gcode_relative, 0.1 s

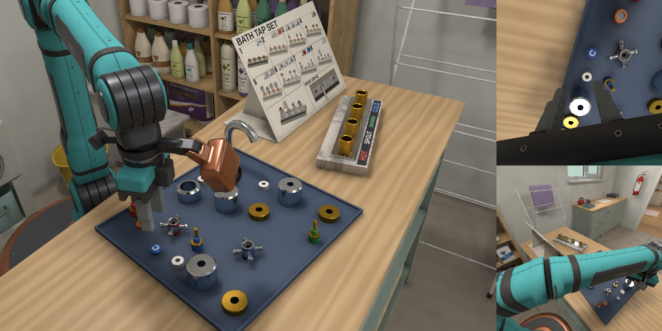R 384 -500 141, -1 1 -100, 17 99 1, 39. Base. Camera 567 -1077 652, -2 82 -58, 100 2 -1

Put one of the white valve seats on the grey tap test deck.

G91 G1 X5.8 Y1.8 Z-16.9 A0.0 B-0.1 C-1.0 S38.9
